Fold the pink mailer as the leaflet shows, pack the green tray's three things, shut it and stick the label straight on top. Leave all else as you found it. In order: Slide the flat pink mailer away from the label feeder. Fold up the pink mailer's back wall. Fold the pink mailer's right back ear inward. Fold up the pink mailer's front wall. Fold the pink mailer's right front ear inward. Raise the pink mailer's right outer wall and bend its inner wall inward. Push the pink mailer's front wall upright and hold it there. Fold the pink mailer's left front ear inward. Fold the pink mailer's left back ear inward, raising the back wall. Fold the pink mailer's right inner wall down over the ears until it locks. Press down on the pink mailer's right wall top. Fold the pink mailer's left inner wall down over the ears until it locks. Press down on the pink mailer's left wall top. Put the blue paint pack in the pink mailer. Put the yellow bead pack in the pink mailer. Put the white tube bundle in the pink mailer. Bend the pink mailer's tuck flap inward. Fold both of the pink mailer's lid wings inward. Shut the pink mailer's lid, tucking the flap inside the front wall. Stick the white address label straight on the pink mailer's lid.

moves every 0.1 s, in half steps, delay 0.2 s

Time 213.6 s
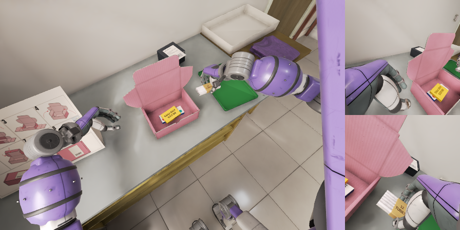C560 R529638362500600500453500588036t516519624i521570625m504569625r487568621e612603319 L439625315563577514522500402024t515473624i521434626m504434626r487434622e439609218

R422500457499486502500
R420500457500488500500e434512506
R419500454500488500500e431508505
R417502454500488500500e429510502
R415516455500492500500
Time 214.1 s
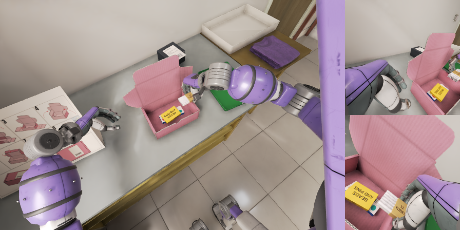C560 R508638350500600500443500582036t516519624i521570625m504569625r487568621e595608321 L439625315563577514522500402024t515473624i521434626m504434626r487434622e439609218

R414524459
R445520473
hold
R500500500499500502500
hold
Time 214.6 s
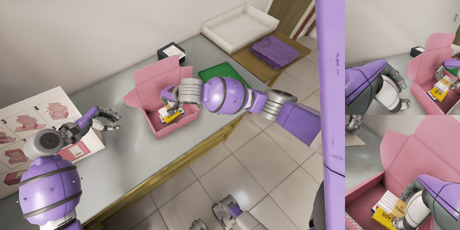C560 R487641340501600500438500578036t516519624i521570625m504569625r487568621e576612319 L439625315563577514522500402024t515473624i521434626m504434626r487434622e439609218

R500504500
R500532500
R502558501
R502556501
R500538500t499512498i499493499r501498500
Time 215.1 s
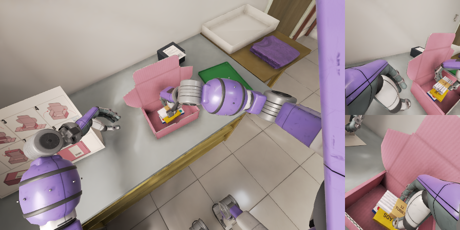C560 R487644340500600500438500578036t516519624i521570625m504569625r487568621e576613318 L439625315563577514522500402024t515473624i521434626m504434626r487434622e439609218

R498522499t500504500i500498500m500499500r500499500
Rt500499500i500501500m500501500r500501500
Ri500502500m500502500r500502500
Rt500499500i500503500m500503500r500503500
Rt500499500i500504501m500504501r500503500
